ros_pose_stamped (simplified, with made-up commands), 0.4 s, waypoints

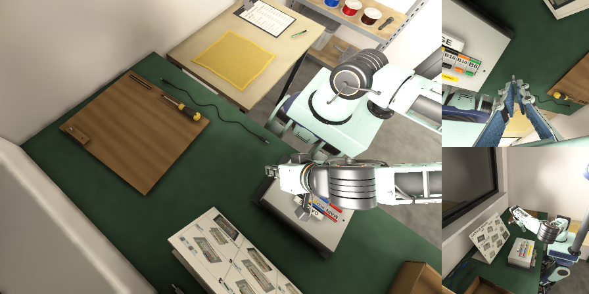R 341 -22 172, -19 -39 -90, 77 -63 11, 8. Base. Camera 614 -38 755, -36 -23 -91, -64 77 6
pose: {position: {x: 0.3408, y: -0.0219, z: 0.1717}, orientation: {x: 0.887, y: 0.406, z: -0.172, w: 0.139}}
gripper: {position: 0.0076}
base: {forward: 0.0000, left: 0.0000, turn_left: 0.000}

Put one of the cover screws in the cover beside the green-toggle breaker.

pose: {position: {x: 0.3027, y: 0.0227, z: 0.1470}, orientation: {x: 0.859, y: 0.360, z: -0.336, w: 0.144}}
gripper: {position: 0.0000}
